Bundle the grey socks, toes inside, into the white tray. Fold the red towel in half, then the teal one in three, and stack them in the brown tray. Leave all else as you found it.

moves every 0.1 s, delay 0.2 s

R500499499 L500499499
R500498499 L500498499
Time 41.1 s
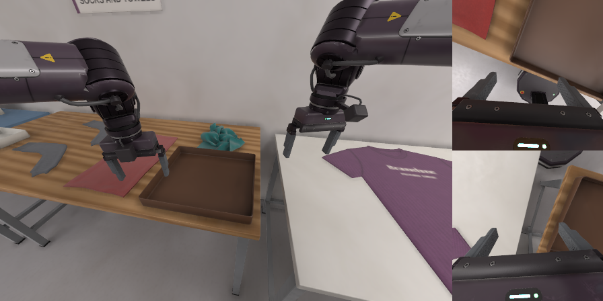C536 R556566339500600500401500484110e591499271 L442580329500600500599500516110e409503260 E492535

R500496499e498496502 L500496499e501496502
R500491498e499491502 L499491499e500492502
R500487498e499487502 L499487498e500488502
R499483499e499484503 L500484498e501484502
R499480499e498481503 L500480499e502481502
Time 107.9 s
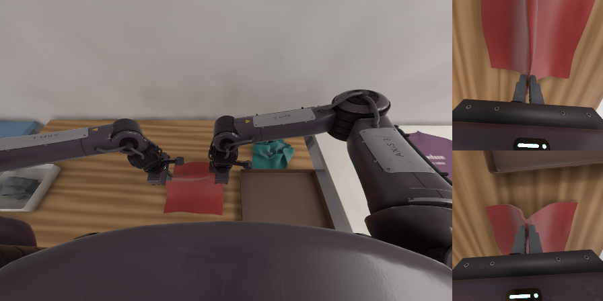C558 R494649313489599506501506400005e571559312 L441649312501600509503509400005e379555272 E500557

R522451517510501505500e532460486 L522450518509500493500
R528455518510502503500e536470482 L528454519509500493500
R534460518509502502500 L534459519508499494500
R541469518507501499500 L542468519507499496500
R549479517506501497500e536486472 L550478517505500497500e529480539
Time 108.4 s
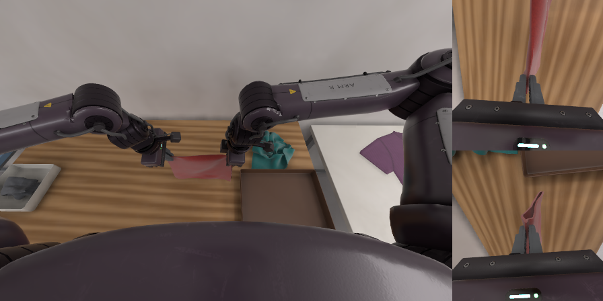C558 R504622322481596523498523403005e589540306 L451622321512596524505524403005e379547270 E500557

R553488514504501496500e534486470 L553488514504500499500e538476542
R555495511503501494500e531494471 L555494511503500500500e547475542
R555498509502500493500 L555498510502500501500e551477538
R555499509502500493500 L554499510502500501500e555485534
R554500509502501493500 L554499509502500501500e555493529
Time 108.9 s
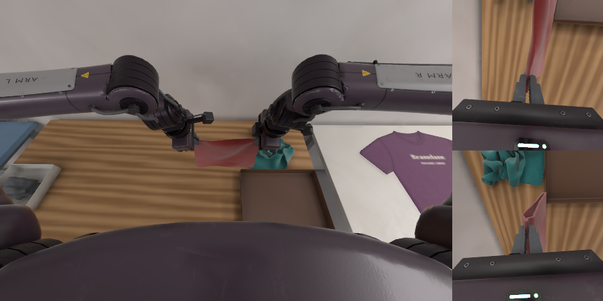C558 R529612331487594532498532405005e608533290 L477611330515593533507532405005e396536290 E500557

R553499509502501493500 L554499509502500501500e557496524
R553499509502501492500 L553499509502500501500e556498518
R554499509502501492500 L553499510503500501500e556499513
R554499509502501493500 L553499510e556501508
R552499509502501493500 L552499509502500500500e555502503
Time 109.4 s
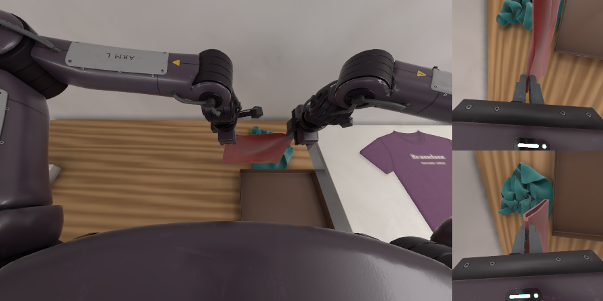C558 R559611337499594535502535406004e621538274 L506611337512593535506534406005e426530306 E500557

R544499507502500493500 L544499508502500500500
R534498506502500495500 L534498507502501501500
R517498503501500497500 L517499503
R503498500 L503499500501500499500
R497498499
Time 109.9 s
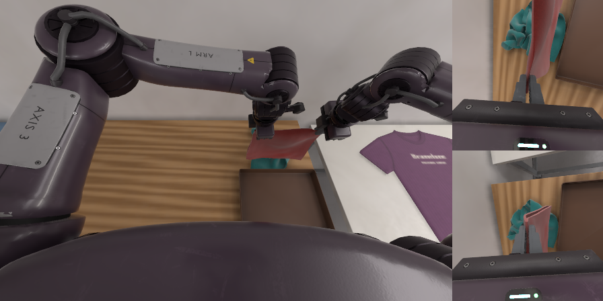C558 R585611343510592538505538408004e627543262 L532611342511592538505537407005e453531308 E500557

R497499499
hold
hold
hold
R498499498
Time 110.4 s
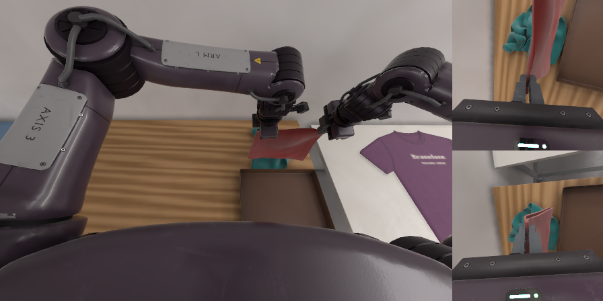C558 R587611343511592538506538408004e628543262 L534611343511592538506538408005e455531308 E500557

hold
hold
hold
hold
hold
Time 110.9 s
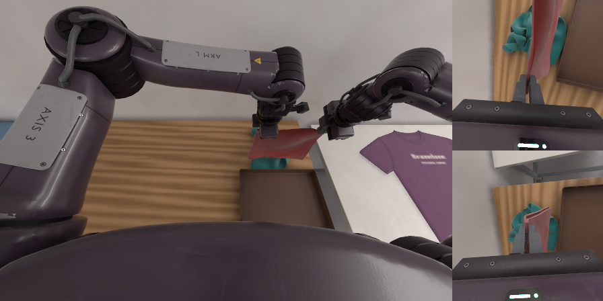C558 R586611343511592538505538408004e627543262 L534611343511592538506538408005e454531308 E500557

hold
hold
hold
hold
hold
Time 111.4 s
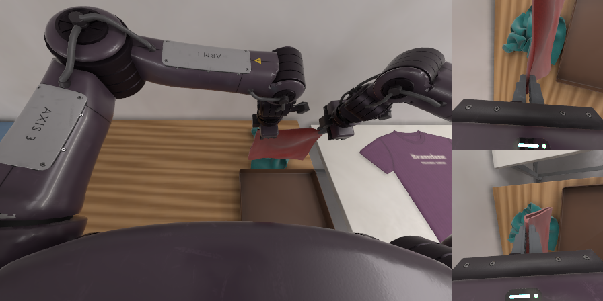C558 R586611343511592538505538408004e627543262 L534611343511592538506538408005e454531308 E500557

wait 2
R499511488501500496500 L499511488499500502500
R498523478502501492500 L498523477498500504500
R499530471502501490500 L499530470498500505500
R499532468501500490500 L499533469497500505500
R498534467501500490500 L498535467496500505500
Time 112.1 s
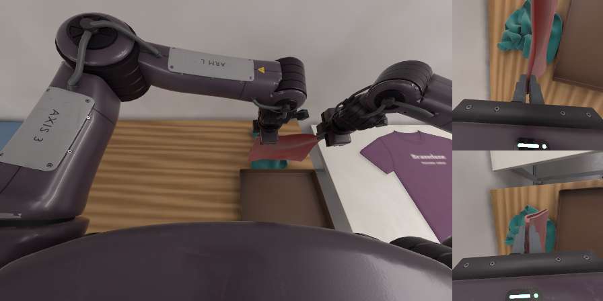C558 R586616338516591539507539408004e628544261 L534616338508593536504536407005e457533308 E500557

R498534467501500490500e496503514 L497535466496500504500e515517499
R498534466499501492500 L498534465496501502500e512516499
R498533465497501495500 L498533465495501500500e508519500
R498533463495501498500 L498533463494500499500e507522500
R498532462493501500500 L499532462494500498500
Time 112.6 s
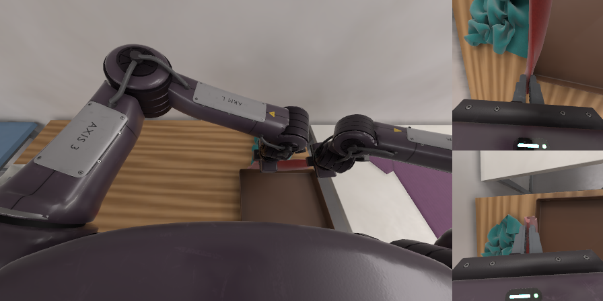C558 R586636321532586540513538408004e626548266 L534636321502595530502530405005e465542308 E500557

R499532461492501501500 L499532461494500497500
R499532461492502501500e503517493 L499532461494500496500
R498531462493502501500e503520490 L498532462494500496500
R498532462493501501500e503518489 L498531462494501496500
R498531463492501502500e503514489 L498531462494501496500e496535496
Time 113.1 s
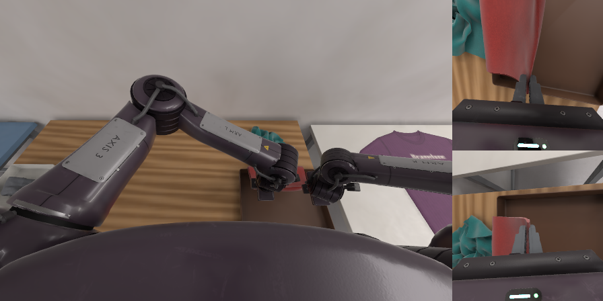C558 R586654301534590528511526404004e626555267 L534654300506598519503519402005e467555308 E500557

R499529464492502502500e502512490 L499529464495500496500e494538494
R499526465494502501500e501511491 L499526465495500496500e492538493
R498521467495501500500e500509494 L499522468496500496500e492533493
R498517470495501500500e500507495 L498518470497500496500e494524494
R498514474496501501522e501506493 L499514473497500496521e497514495
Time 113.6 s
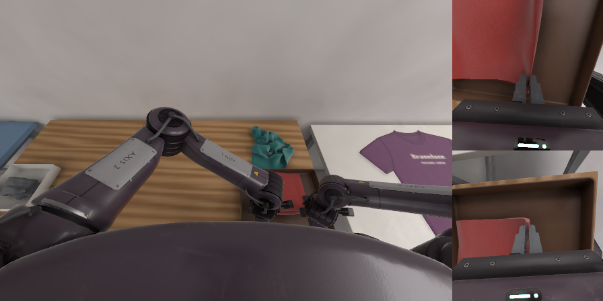C558 R587670283533593516507515401004e627563262 L534670283512599510503510401005e464573306 E500557

R499508484e500503494 L499508484
Re500500497 L499502494499500499500
hold
hold
hold
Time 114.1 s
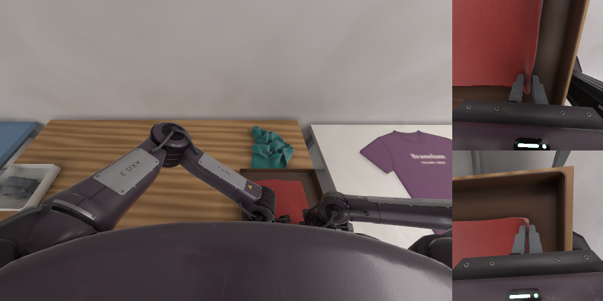C558 R587677271532594511506509401004e628565260 L534677270518598506503505400021e463580304 E500557

hold
hold
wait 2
R498499500 L497500500
R497499500
hold
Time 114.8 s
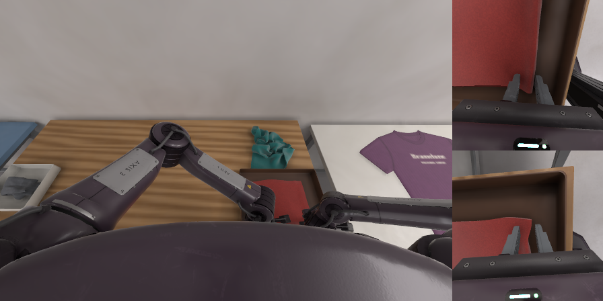C558 R587677271532594510506509401026e628565260 L534677270518598505503505400026e463580304 E500557

hold
hold
R499483497497500499500 L499483497496500504500
R498468498494498498500 L498468498493500507500
R497468510493492496500 L496470509494500504500
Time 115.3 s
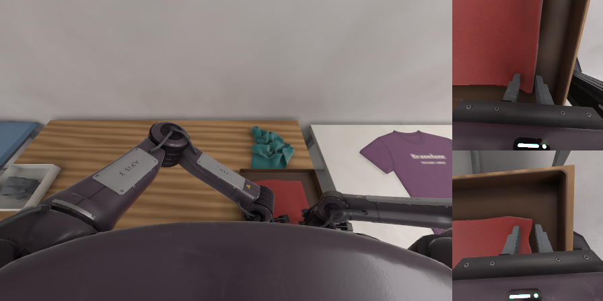C558 R586676271532594509506508400026e627566260 L533677270517598505503504400026e462580304 E500557

R497475524493486495503 L494480522496500500503
R495483534493483496500e486494533 L491489533498500497500
R495489537494483496505e486488535 L491495535500500495505
R496491537495483496500e485485533 L491498535501500494500
R495492535495482497500e484484529 L492498534501500494507
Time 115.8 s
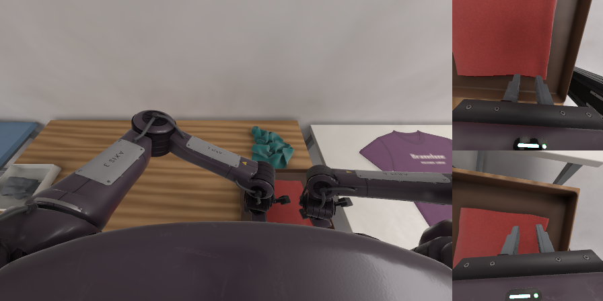C558 R585664282537593505527495404031e623565271 L530665281515599496503496400026e456574307 E500557

R495492536496482497500e486484525 L492497534501500494500
R496492536496482497503e484482523 L492497535501500493500
R495492536495482497500 L491498535501500493500
R494492537495483497500 L490498536501500494504
R495492536495483497500 L491497536501500494500e481494499
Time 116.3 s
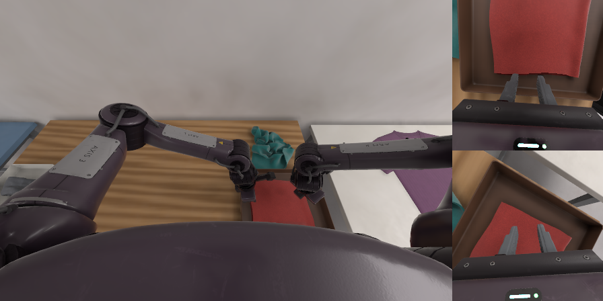C558 R582659302540591510557484420034e615556286 L526664300527596498503497400033e440571309 E500557

R495492537496482498503 L492497535501500494500e483493499
R495492536496482498500 L491497534501500494500
R495492536495483497500 L491498534501500494504
R494492536495482497500 L491497535501500493500
R494492536495482497504 L491497535501500493500
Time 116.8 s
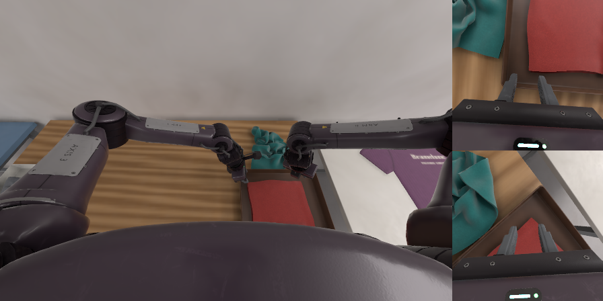C558 R580656323540590515579474445037e609552292 L521663320537593499502498400041e429568308 E500557

R495492536496482497500e486493512 L491497535501500494500
R495492536496483497500e485493512 L491497534500501494504
R495492536496483497500e484494512 L491497535501500494500
R494493535495483498500 L491498534501500494500
R495493530496485498500 L492498528501500495500
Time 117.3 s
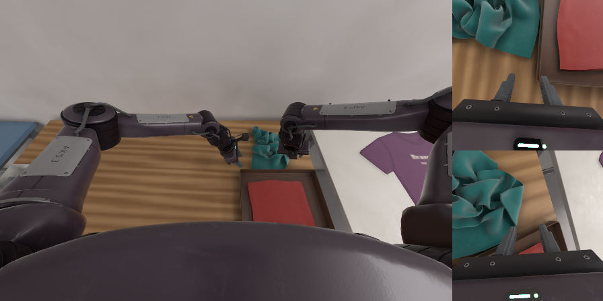C558 R577652343540589520591465477041e602549298 L517662340548588500501499400045e424568306 E500557

R496494523497488498503 L494497522501500496500
R498496512499493499500 L497498511
L499498502500500499500
hold
L499499499
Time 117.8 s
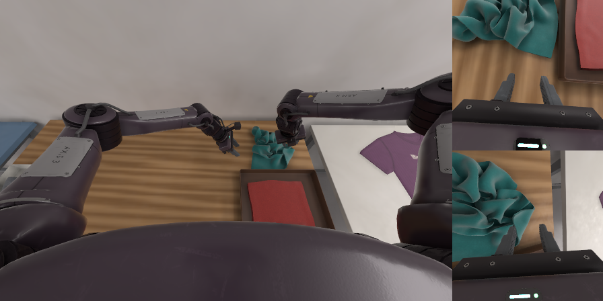C558 R575650356538590523592461499042e597546301 L514661352554584501501500400045e425569306 E500557

hold
L499500499
hold
hold
hold
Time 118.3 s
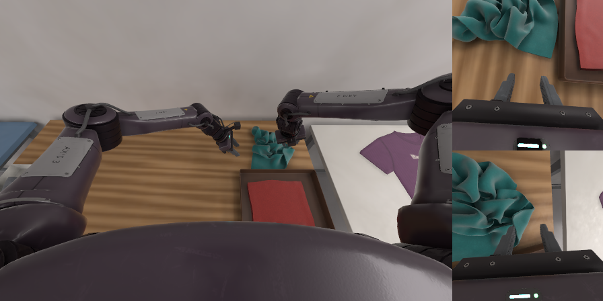C558 R575650356538590523592461499044e597546301 L514661352555584501501500400045e424569306 E500557

hold
hold
R500499498
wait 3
R497506500500503496497
R495513501501507492500
R493518502502509489500
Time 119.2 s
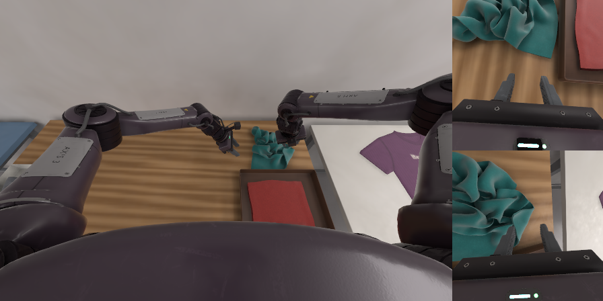C558 R575650356539589523592461498044e597546301 L514661352555584501501500400045e424569306 E500557

R492520503502510488500
R491520502503511488494
R492519501503510489493
R498518501502507491500
R505517501501505494500
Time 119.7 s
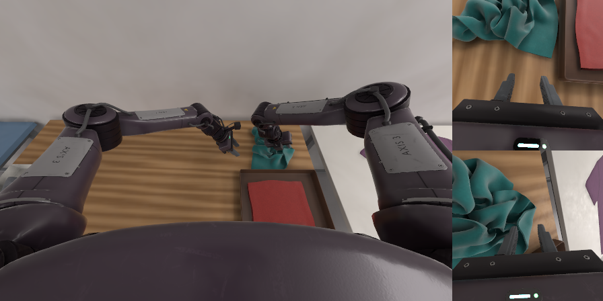C558 R572661357560578517580443480034e577557310 L514661352555584501501500400045e425569306 E500557

R511516501
R514516502
R515516502
R513513501
R508507500
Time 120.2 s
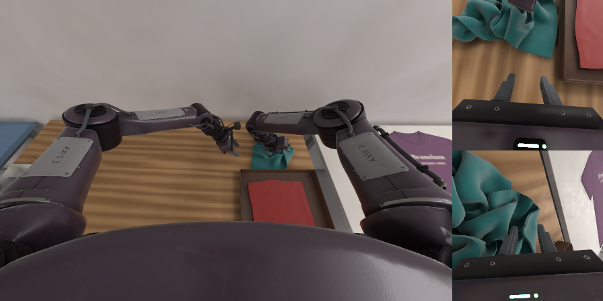C558 R576671359566574514574438475034e566568310 L514661352555584501501500400045e424569306 E500557

hold
hold
R499499498500500500466
hold
hold
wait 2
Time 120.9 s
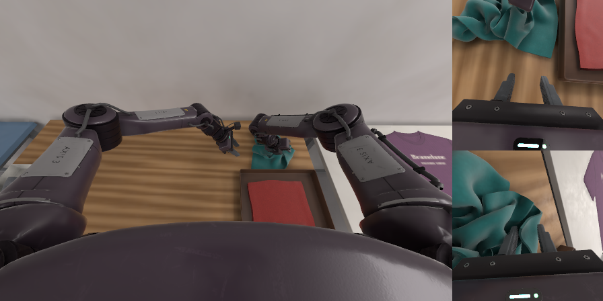C558 R579674360566574514574438475034e567571310 L514661352555584501501500400045e424569306 E500557

hold
hold
hold
hold
hold
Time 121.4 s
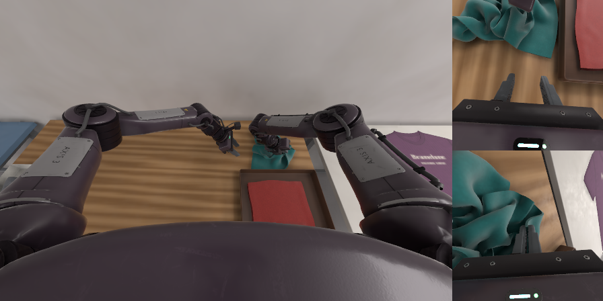C558 R579674360566574514574438475003e567571310 L514661352555584501501500400045e424569306 E500557

R503496496501503504500 L504502497500500502500
R505493494502506509500 L510506494500501504500
R507491493503508513500 L515508492501502506500e525498506
R507490492503510515500 L516509492501503507500
R506489492504510515500 L516508492501503507500
R505489493504510515500 L516509491501502507500
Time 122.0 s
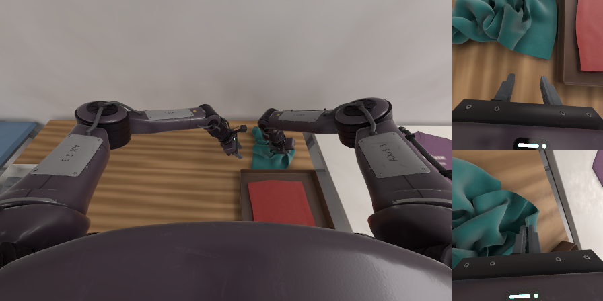C558 R581671357556582510580450466003e577566309 L519664350549587500499501400045e430569307 E500557

R505488493503510515500 L515509491501502507500
R505488493503510515500e529488485 L514509492500502507497
R505488493503510515500 L515509492500502507500
R504488493503510515500 L515509491501503507500
R504488493503510515500 L515510491501503507500
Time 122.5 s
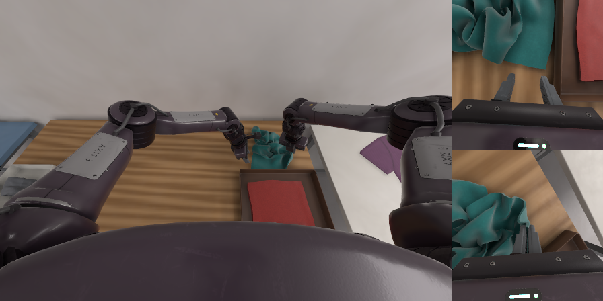C558 R584665354532594507582476448003e596558301 L527670346537593498494500400045e445569309 E500557

R505488493503509515500 L514509492501502507500
R504488494503509514500 L513508492501502506500
R503489495503508512500 L511509493501502505500
R501492496502506509500 L507513495500501504500
R500495497501503505500 L503516497
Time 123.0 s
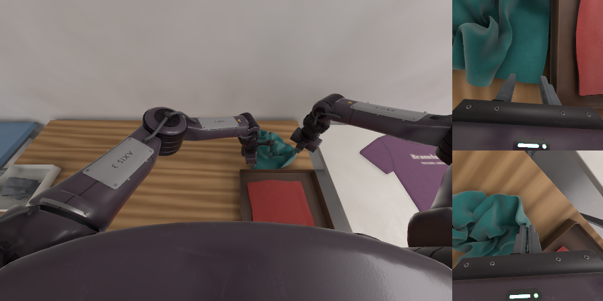C558 R586659352506599509574501433003e612555289 L536676343525597498489500401042e462572306 E500557

L501510498
hold
hold
L498502498500500500490
L498502498500500500490
